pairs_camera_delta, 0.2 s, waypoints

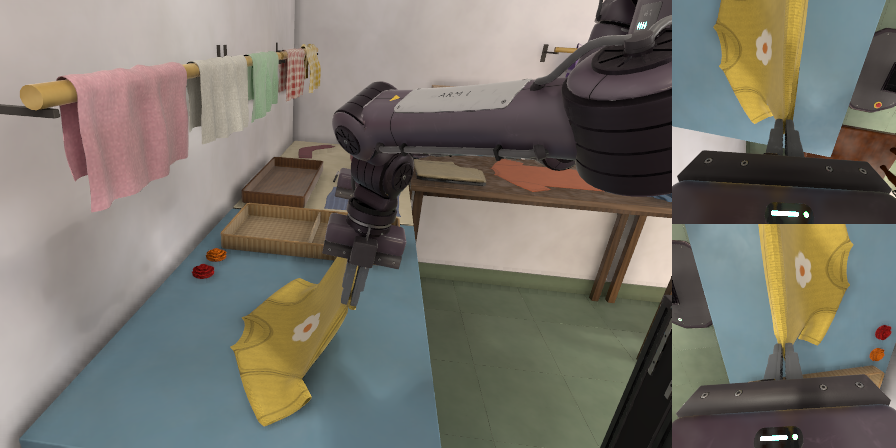R 39 16 876, -19 89 40, -98 -21 -1, 4. L 22 110 660, -19 89 41, 98 21 1, 3. Base. Camera 547, 6 -91 -40

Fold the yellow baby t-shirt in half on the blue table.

R: position x=+2 y=-22 z=-8 rotation rx=+0.4 ry=-0.6 rz=+1.3 grip=+1 | L: position x=+0 y=-22 z=-8 rotation rx=-0.2 ry=-0.6 rz=+1.4 grip=-3
